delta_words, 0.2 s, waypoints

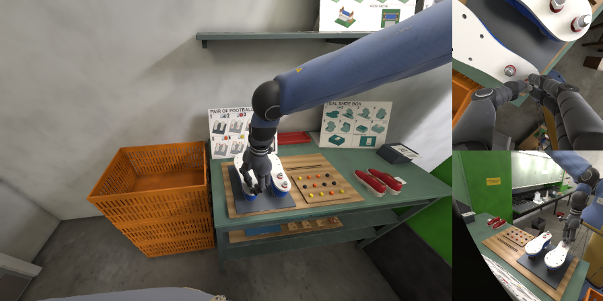R 103 491 376, 0 100 0, 65 0 -76, 4, tips 0 -15 175, 15 10 177, -15 14 178. Base. Camera 638, 0 64 77, 100 0 0

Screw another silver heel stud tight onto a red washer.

R right 1 cw 45 close 4t500509496i500493497m500491496 B500499500
